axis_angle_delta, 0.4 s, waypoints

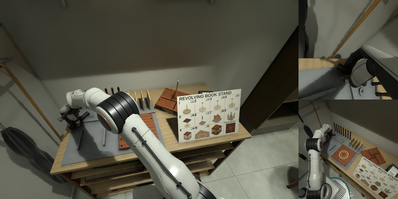R 644 537 865, 0 -1 -100, 60 80 -1, 33, tips 22 39 176, 34 94 178, 9 94 178, -14 57 93, -30 56 83. Base. Camera 24 143 1567, 72 -14 -67, -19 -98 0

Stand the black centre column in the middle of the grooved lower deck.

position: 0.0 0.0 -0.4; rotation: 0.58 -0.81 0.02 0.1; gripper: 2.2; thumb: 0.0 0.6 0.1; index: 0.0 -0.7 0.0; middle: 0.0 -0.7 0.1; ring: 0.0 0.0 0.1; little: 0.0 0.0 0.1
base: 0.0 0.0 0.0
